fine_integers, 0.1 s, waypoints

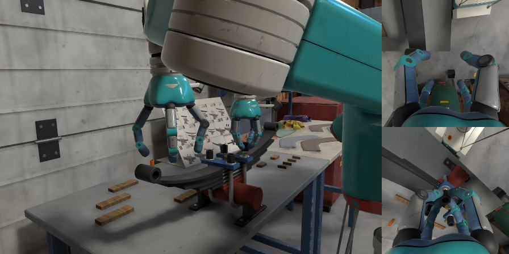R 382 16 188, -1 1 -100, 23 97 1, 15, tips 0 -15 123, 15 0 122, 0 13 123, -13 0 123. L 375 367 257, -1 -1 -100, -78 -63 1, 77, tips 0 45 123, 45 0 123, 0 -45 123, -45 0 123. Base. Camera 77 765 381, 54 -83 -17, -84 -54 -3
38242,1606,18824,-3597,-31134,-116,1465,0,-1485,12275,1544,0,12234,0,1320,12336,-1349,0,12264,37530,36726,25715,28247,-13560,-42,7674,0,4496,12284,4474,0,12319,0,-4518,12316,-4533,0,12324,0,0,0

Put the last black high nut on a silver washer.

38349,1725,18402,-3718,-31118,-118,22,0,-585,11812,346,-100,11635,0,-119,11565,-147,-100,11662,37537,36739,25769,28296,-13603,-96,7742,0,4539,12281,4454,0,12321,0,-4500,12320,-4503,0,12323,20,3,-9
